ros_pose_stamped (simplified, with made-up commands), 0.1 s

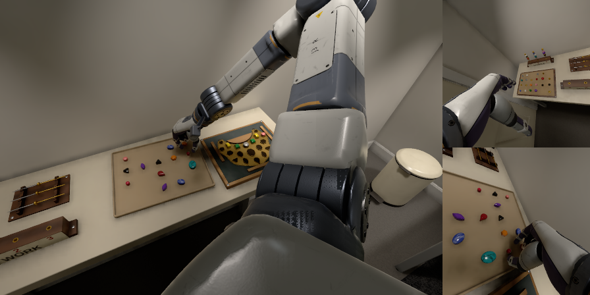R 452 -444 42, 0 0 -100, 98 19 0, 17, tips 15 24 125, 16 69 125, 6 44 74, -9 40 66, -21 39 60. L 568 261 378, 0 0 -100, -100 0 0, 96, tips 15 12 123, 21 -106 124, 4 -106 125, -13 -107 122, -28 -104 102. Head -59 46. Camera 91 -69 566, 36 -60 -72, -86 -51 0
right_pose: {position: {x: 0.4521, y: -0.4442, z: 0.0418}, orientation: {x: -0.636, y: -0.772, z: 0.001, w: 0.002}}
right_gripper: {position: 0.0173}
right_thumb: {thumb_x: 0.0153, thumb_y: 0.0244, thumb_z: 0.1246}
right_index: {index_x: 0.0156, index_y: 0.0694, index_z: 0.1251}
right_middle: {middle_x: 0.0058, middle_y: 0.0440, middle_z: 0.0739}
right_ring: {ring_x: -0.0094, ring_y: 0.0405, ring_z: 0.0658}
right_little: {little_x: -0.0209, little_y: 0.0391, little_z: 0.0596}
left_pose: {position: {x: 0.5683, y: 0.2613, z: 0.3780}, orientation: {x: 0.707, y: -0.707, z: 0.000, w: 0.000}}
left_gripper: {position: 0.0960}
left_thumb: {thumb_x: 0.0151, thumb_y: 0.0120, thumb_z: 0.1231}
left_index: {index_x: 0.0211, index_y: -0.1057, index_z: 0.1242}
left_middle: {middle_x: 0.0040, middle_y: -0.1062, middle_z: 0.1253}
left_ring: {ring_x: -0.0125, ring_y: -0.1069, ring_z: 0.1215}
left_little: {little_x: -0.0281, little_y: -0.1044, little_z: 0.1022}
head: {pan: -1.030, tilt: 0.802}

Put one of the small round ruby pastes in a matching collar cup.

right_pose: {position: {x: 0.4521, y: -0.4442, z: 0.0382}, orientation: {x: -0.636, y: -0.771, z: 0.001, w: 0.003}}
right_gripper: {position: 0.0144}
right_thumb: {thumb_x: 0.0154, thumb_y: 0.0299, thumb_z: 0.1247}
right_index: {index_x: 0.0155, index_y: 0.0645, index_z: 0.1256}
right_middle: {middle_x: 0.0057, middle_y: 0.0440, middle_z: 0.0740}
right_little: {little_x: -0.0207, little_y: 0.0391, little_z: 0.0597}
left_pose: {position: {x: 0.5683, y: 0.2613, z: 0.3779}, orientation: {x: 0.707, y: -0.707, z: 0.000, w: 0.000}}
head: {pan: -1.027, tilt: 0.802}
